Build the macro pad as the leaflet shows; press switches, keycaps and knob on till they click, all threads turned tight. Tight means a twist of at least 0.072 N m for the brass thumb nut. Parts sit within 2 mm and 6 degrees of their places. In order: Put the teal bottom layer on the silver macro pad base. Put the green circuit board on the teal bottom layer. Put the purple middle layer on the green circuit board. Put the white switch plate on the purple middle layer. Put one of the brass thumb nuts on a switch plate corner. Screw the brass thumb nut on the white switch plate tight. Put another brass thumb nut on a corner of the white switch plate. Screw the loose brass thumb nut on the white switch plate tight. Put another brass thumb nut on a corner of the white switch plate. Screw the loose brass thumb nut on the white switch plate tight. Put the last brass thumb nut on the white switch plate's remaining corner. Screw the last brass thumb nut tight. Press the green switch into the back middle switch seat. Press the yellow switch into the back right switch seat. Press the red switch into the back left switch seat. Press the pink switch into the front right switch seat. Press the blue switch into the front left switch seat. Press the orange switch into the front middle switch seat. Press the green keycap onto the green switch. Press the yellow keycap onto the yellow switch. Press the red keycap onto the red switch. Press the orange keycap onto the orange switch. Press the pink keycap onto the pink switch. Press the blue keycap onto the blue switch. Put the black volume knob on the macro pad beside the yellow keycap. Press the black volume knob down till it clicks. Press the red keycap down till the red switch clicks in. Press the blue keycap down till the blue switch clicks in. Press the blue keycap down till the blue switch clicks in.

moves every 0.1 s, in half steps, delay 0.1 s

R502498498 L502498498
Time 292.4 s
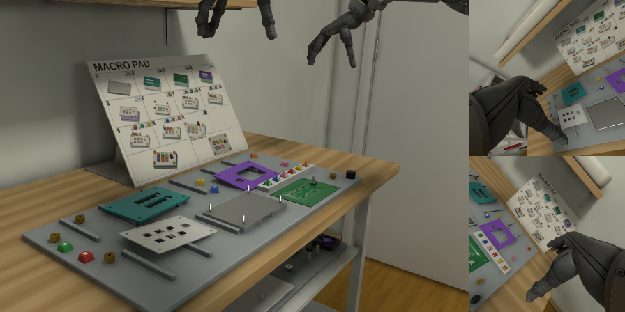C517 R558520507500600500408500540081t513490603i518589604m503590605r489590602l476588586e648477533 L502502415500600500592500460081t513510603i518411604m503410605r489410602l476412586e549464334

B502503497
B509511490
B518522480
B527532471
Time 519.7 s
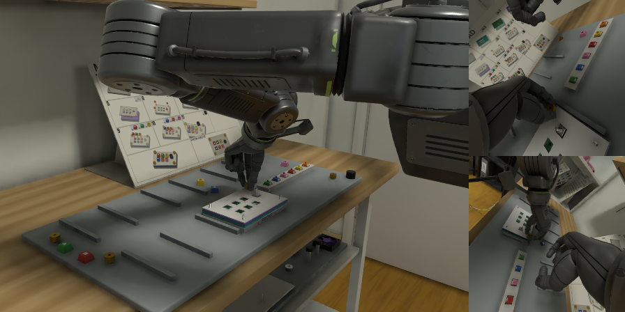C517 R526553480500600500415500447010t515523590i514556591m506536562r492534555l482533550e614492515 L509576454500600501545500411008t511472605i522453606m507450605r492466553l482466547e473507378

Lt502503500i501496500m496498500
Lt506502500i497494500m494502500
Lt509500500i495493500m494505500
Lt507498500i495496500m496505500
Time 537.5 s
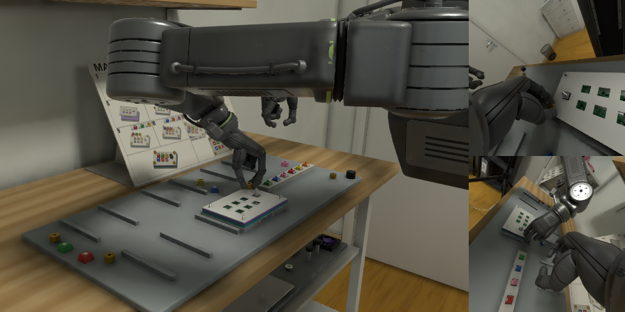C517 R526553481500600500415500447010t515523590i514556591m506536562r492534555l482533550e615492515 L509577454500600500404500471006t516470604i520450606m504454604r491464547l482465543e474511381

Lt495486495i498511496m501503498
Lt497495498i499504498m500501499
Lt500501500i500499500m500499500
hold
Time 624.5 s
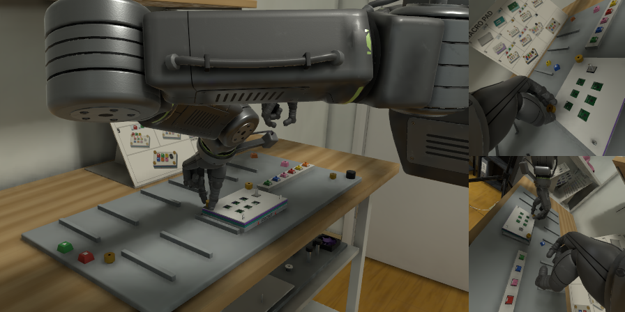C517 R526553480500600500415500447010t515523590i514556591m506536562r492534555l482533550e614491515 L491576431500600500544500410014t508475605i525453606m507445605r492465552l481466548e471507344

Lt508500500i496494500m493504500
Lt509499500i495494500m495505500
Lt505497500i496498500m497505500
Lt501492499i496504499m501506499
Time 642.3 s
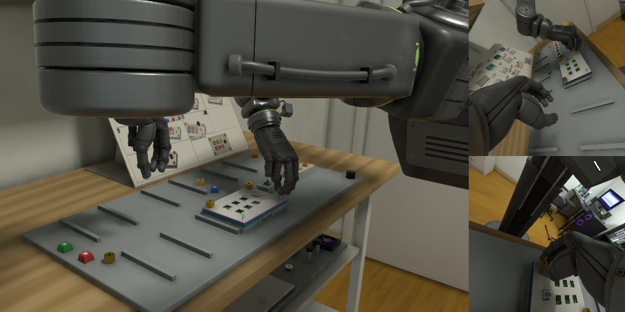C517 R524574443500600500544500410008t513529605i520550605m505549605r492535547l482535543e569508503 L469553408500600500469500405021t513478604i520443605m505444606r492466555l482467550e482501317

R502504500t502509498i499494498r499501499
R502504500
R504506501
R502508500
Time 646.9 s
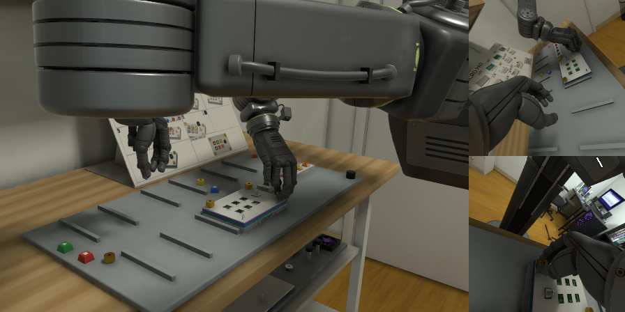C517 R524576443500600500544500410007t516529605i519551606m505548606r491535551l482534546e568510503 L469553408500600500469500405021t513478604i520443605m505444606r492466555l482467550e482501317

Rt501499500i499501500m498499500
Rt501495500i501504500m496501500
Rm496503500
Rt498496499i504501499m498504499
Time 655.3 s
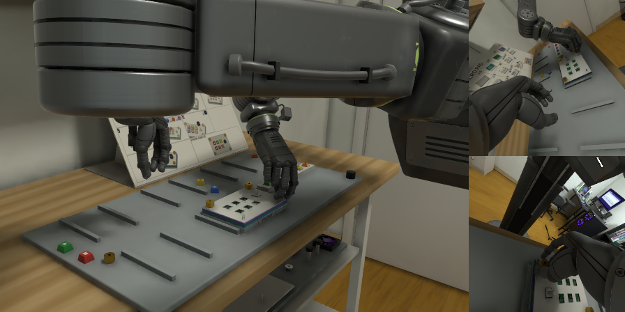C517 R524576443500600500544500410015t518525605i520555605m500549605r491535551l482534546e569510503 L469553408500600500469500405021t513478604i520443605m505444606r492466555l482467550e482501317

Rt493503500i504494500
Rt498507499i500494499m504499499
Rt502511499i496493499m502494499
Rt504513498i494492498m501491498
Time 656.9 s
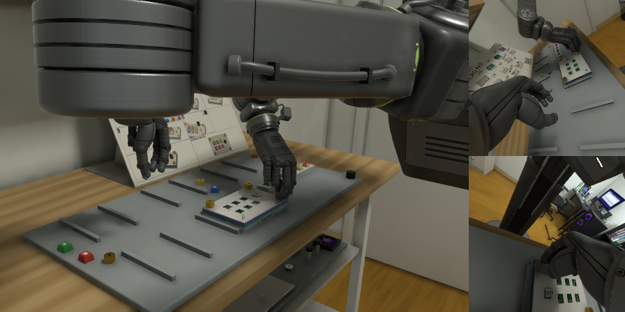C517 R524576443500600500544500410007t518529605i517552605m504546606r491535551l482534546e568510503 L469553408500600500469500405021t513478604i520443605m505444606r492466555l482467550e482501317

Rt498496500i504502500m498504500
Rt494497500i506498500m502506500
Rt490499500i508495500m506507500
Rt491501500i506494500m507505500
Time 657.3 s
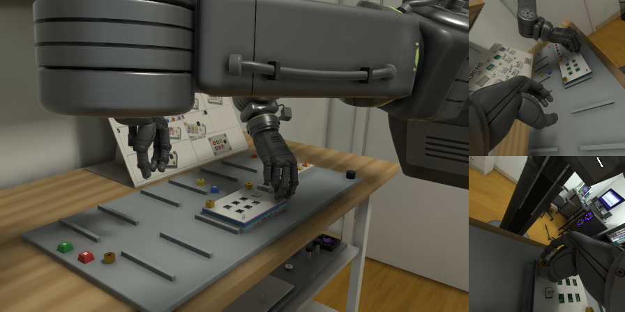C517 R524576443500600500544500410015t516524605i521555605m501550605r491535551l482534546e569510503 L469553408500600500469500405021t513478604i520443605m505444606r492466555l482467550e482501317

Rt496505500i502494500m505500500
Rt501510499i497493499m503495499
Rt504513498i494492498m501492498
Rt506510498i495495499m500491498
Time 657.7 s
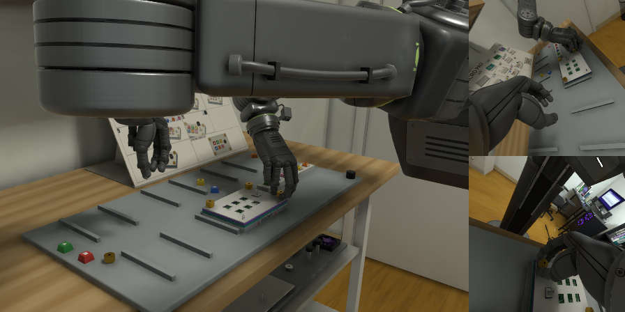C517 R524576443500600500544500410009t508528605i526547605m508553605r491535551l482534546e569510503 L469553408500600500469500405021t513478604i520443605m505444606r492466555l482467550e482501317

Rt506509498
Ri497497499m498492498
Rt506510497i496497498
Rm497492498
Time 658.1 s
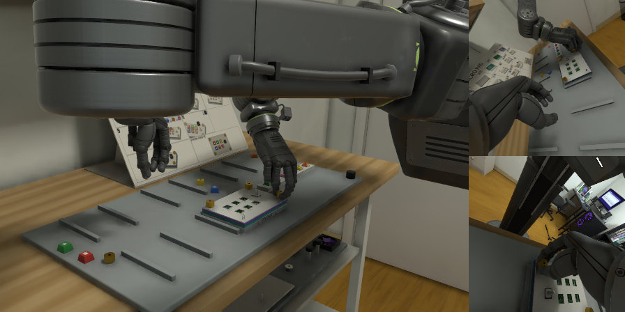C517 R524576443500600500544500410007t511529605i523547605m509551606r491535551l482534546e568510503 L469553408500600500469500405021t513478604i520443605m505444606r492466555l482467550e482501317

Rt506511497i496496498m497492498
Ri496496498m497492498
hold
Rt503511496i497495497m498492497
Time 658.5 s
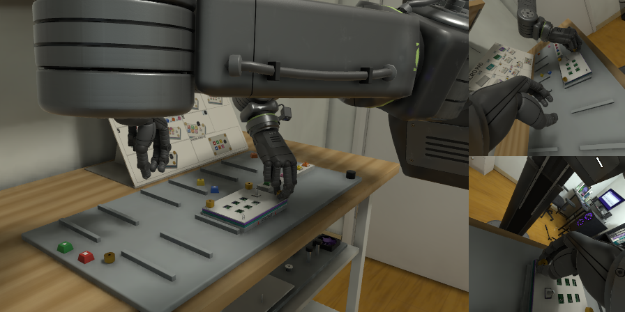C517 R524576443500600500544500410008t515529605i520550606m506549606r491535551l482534546e568510503 L469553408500600500469500405021t513478604i520443605m505444606r492466555l482467550e482501317

Rt502500499i498501499m498497499
Rt502497500i500503500m496499500
Rt502495500i501504500m496501500
Rt500496500i503502500m497502500
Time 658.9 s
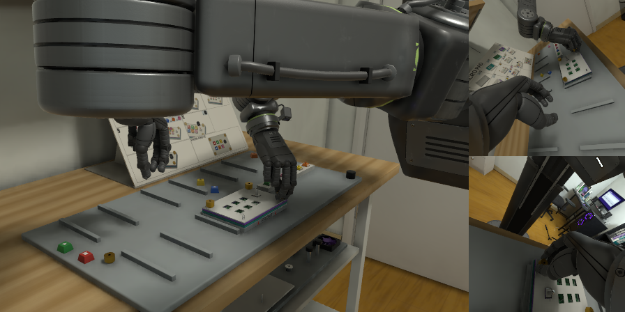C517 R524576443500600500544500410009t517528605i517553605m503547606r491535551l482534546e568510503 L469553408500600500469500405021t513478604i520443605m505444606r492466555l482467550e482501317

Rt495497500i505500500m501505500
Rt491499500i507496500m504507500
Rt490500500i507494500m506507500
Rt494503500i504494500m505503500
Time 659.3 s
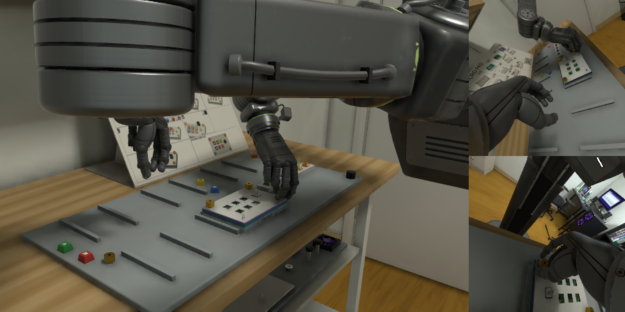C517 R524576443500600500544500410016t514524605i523554605m502551606r491535551l482534546e569510503 L469553408500600500469500405021t513478604i520443605m505444606r492466555l482467550e482501317

Rt499508499i499494499m504497499
Rt503512498i495493498m502492498
Rt504513498i494493498m501491498
Rt506509498i496496499m499492498
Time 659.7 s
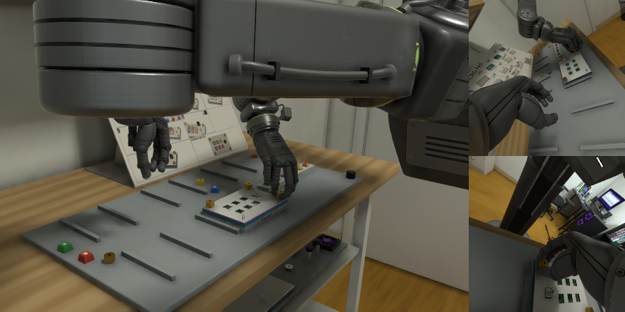C517 R524576443500600500544500410007t509530605i525546605m508552605r491535551l482534546e569510503 L469553408500600500469500405021t513478604i520443605m505444606r492466555l482467550e482501317

hold
Rt506509497i497497498
Rt506510497i496497498m497492497
Rt506510497
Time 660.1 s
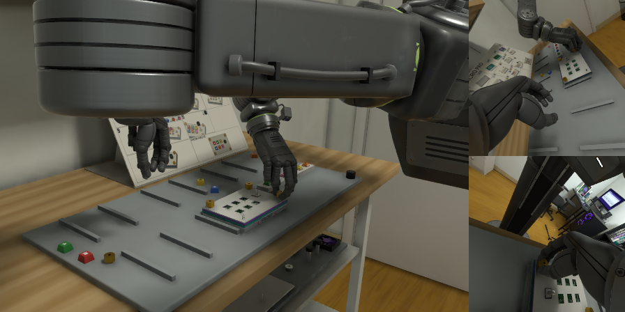C517 R524576443500600500544500410007t511530605i523547605m508551606r491535551l482534546e568510503 L469553408500600500469500405021t513478604i520443605m505444606r492466555l482467550e482501317

Ri496496498m497492498
Rt505511497i496495498m498492498
Rm498492498
Ri497494498
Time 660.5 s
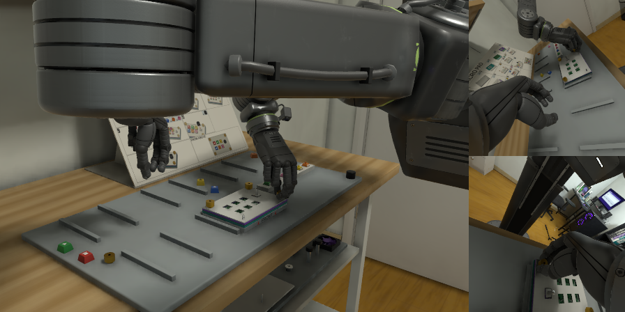C517 R524576443500600500544500410007t515529605i519551605m505548606r491535551l482534546e568510503 L469553408500600500469500405021t513478604i520443605m505444606r492466555l482467550e482501317

Rt501498500i500502500m497499500
Rt501495500i501504500m496502500
Ri502504500
Rt497496500i504501500m499504500
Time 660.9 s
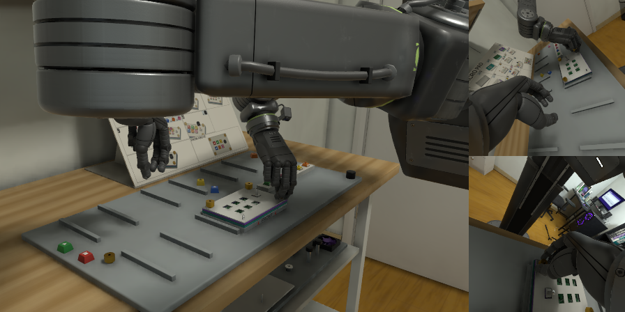C517 R524576443500600500544500410009t518528605i518553605m502546606r491535551l482534546e569510503 L469553408500600500469500405021t513478604i520443605m505444606r492466555l482467550e482501317

Rt493498500i507497500m503506500
Rt490500500i508494500m506507500
Rt492502500i505494500m506505500
Rt497506499i500494499m505500499
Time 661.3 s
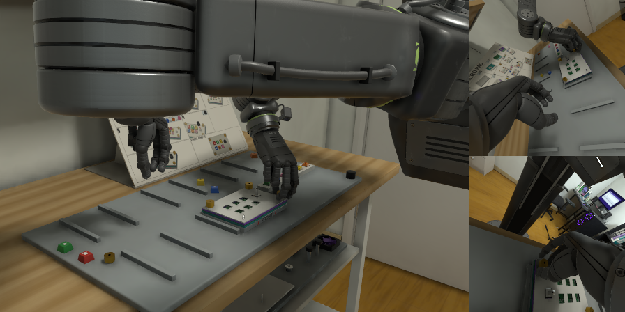C517 R524576443500600500544500410015t512524605i525552606m503552606r491535551l482534546e569510503 L469553408500600500469500405021t513478604i520443605m505444606r492466555l482467550e482501317

Rt502510498i496493498m503494498
Rt504513497i494493498m501491498
Rt506510498m499491498
Ri496497499
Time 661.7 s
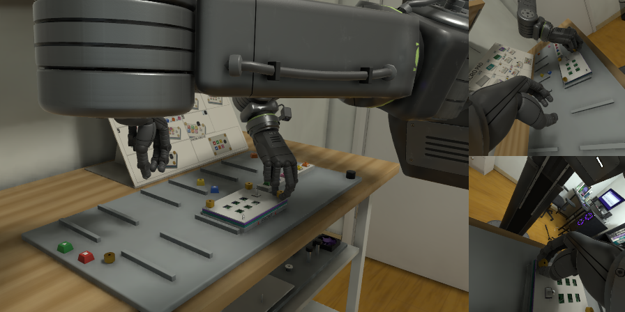C517 R524576443500600500544500410006t509530605i524546605m509552605r491535551l482534546e568510503 L469553408500600500469500405021t513478604i520443605m505444606r492466555l482467550e482501317

Rt506509498
Rt506510497
Ri497496498m497492498
Rt505511497i496496498
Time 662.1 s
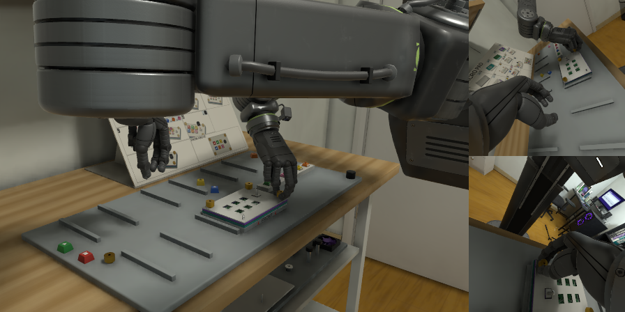C517 R524576443500600500544500410007t512529605i522548605m508550605r491535551l482534546e568510503 L469553408500600500469500405021t513478604i520443605m505444606r492466555l482467550e482501317

Rt505511497m497492498
Ri496495498m498492498
hold
Rt502499500i498501500m498498500
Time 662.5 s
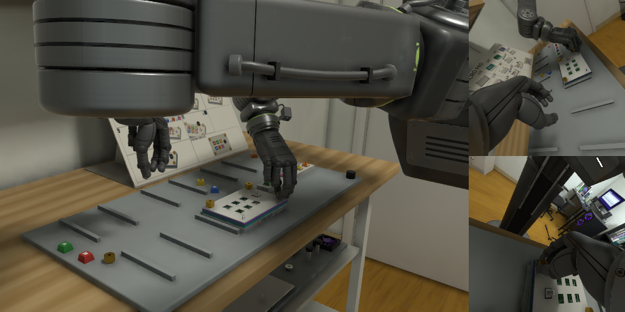C517 R524576443500600500544500410007t515529605i519550606m505548606r491535551l482534546e568510503 L469553408500600500469500405021t513478604i520443605m505444606r492466555l482467550e482501317

Rt502496499i500504499m496500499
Rt502495499i501504499m496501499
Rt499496500i503502500m498503500
Rt495497500i506499500m502505500
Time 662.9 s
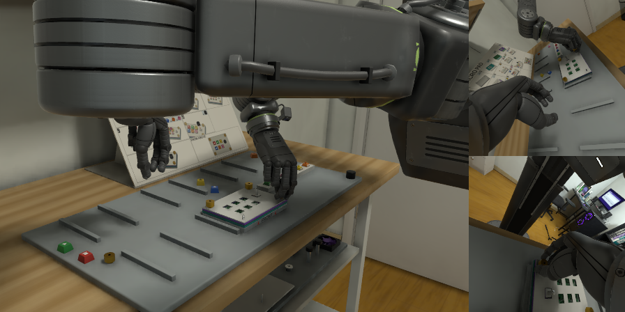C517 R524576443500600500544500410011t518526605i518554605m501547605r491535551l482534546e569510503 L469553408500600500469500405021t513478604i520443605m505444606r492466555l482467550e482501317

Rt491499500i507496500m505507500
Rt490501500i506494500m506506500
Rt494504500i503494500m505502500
Rt500509499i498493499m503496499
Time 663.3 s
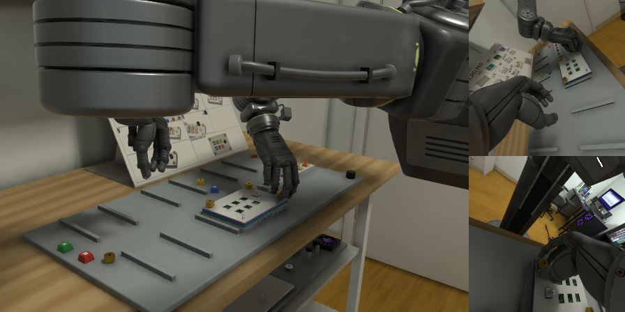C517 R524576443500600500544500410016t510524605i525551605m505554605r491535551l482534546e569510503 L469553408500600500469500405021t513478604i520443605m505444606r492466555l482467550e482501317

Rt504513498i495492498m502492498
Rt507511498i495495499m500491498
hold
Rt506509498i496497499
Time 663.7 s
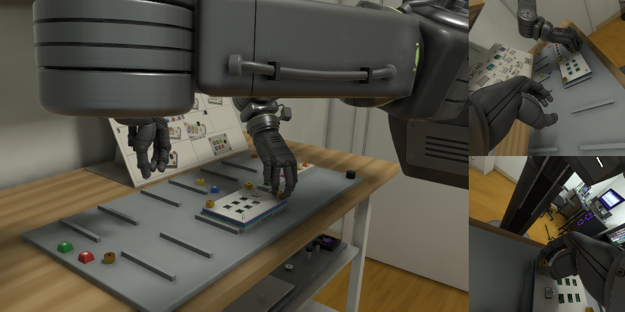C517 R524576443500600500544500410006t509530605i524546605m509551605r491535551l482534546e568510503 L469553408500600500469500405021t513478604i520443605m505444606r492466555l482467550e482501317

Rm497493497
Rt506510497i496496498m497492498
Ri496496498m497492498
Rm498492498
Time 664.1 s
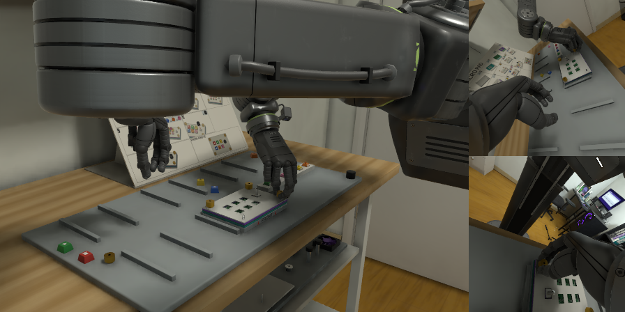C517 R524576443500600500544500410007t512529605i521548606m507550605r491535551l482534546e568510503 L469553408500600500469500405021t513478604i520443605m505444606r492466555l482467550e482501317

Rt504511497i496495498m498492498
Rt504511496
Rt502500499i498501499m498497499
Rt502498499i500502499m497500499
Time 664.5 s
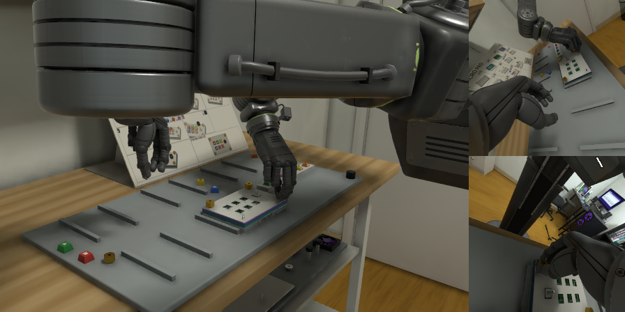C517 R524576443500600500544500410007t516529605i518551606m505547606r491535551l482534546e568510503 L469553408500600500469500405021t513478604i520443605m505444606r492466555l482467550e482501317

Rt501495500i501504499m496501500
Rt500496500i502503500m497502500
Rt496497500i505500500m500504500
Rt492499500i507497500m504506500
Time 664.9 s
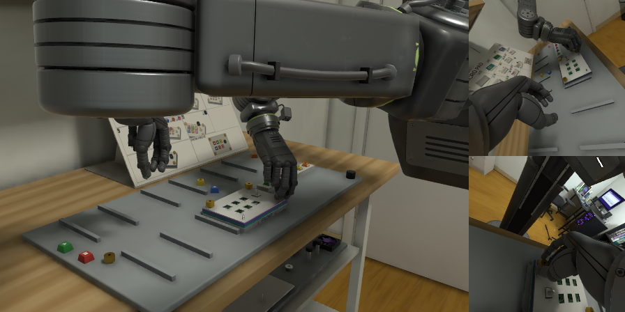C517 R524576443500600500544500410013t518525605i518555605m501547605r491535551l482534546e569510503 L469553408500600500469500405021t513478604i520443605m505444606r492466555l482467550e482501317

Rt490500500i507494500m506507500
Rt493502500i504494500m506504500
Rt498506499i500494499m504499499
Rt503511499i496493499m502493499
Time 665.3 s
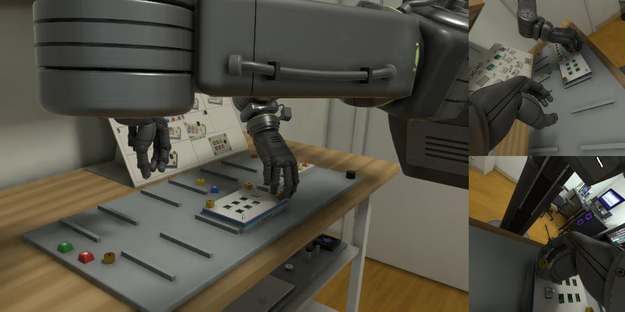C517 R524576443500600500544500410015t508525605i526550605m506554605r491535551l482534546e569510503 L469553408500600500469500405021t513478604i520443605m505444606r492466555l482467550e482501317

Rt505513498i494493498m500491498
Rt506510499i496496499m499492498
Rt506509498
Ri497497498
